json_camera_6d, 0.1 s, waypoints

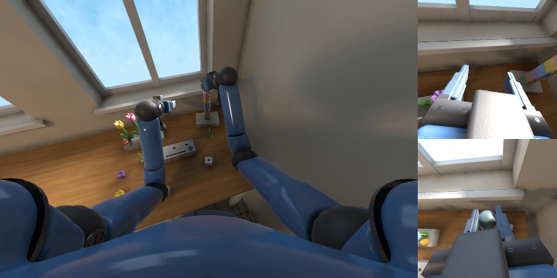R -12 -276 719, -36 -22 91, 89 -39 26, 31. L -217 -176 696, 0 -35 94, 100 0 0, 72. Base. Head 0 56. Camera 1492, 0 -56 -83
{"right": {"position": [-0.012, -0.276, 0.719], "rotation": [-0.294, -0.896, -0.333, 0.885, -0.386, 0.259], "gripper": 0.031}, "left": {"position": [-0.217, -0.176, 0.696], "rotation": [-0.003, -0.935, -0.354, 1.000, -0.005, 0.003], "gripper": 0.072}, "base": [0.000, 0.000, 0.000], "head": [0.001, 0.981]}

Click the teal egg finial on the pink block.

{"right": {"position": [-0.013, -0.268, 0.732], "rotation": [-0.294, -0.896, -0.332, 0.885, -0.386, 0.259], "gripper": 0.000}, "left": {"position": [-0.217, -0.176, 0.696], "rotation": [-0.003, -0.935, -0.355, 1.000, -0.005, 0.003], "gripper": 0.072}, "base": [0.000, 0.000, 0.000], "head": [-0.002, 0.981]}
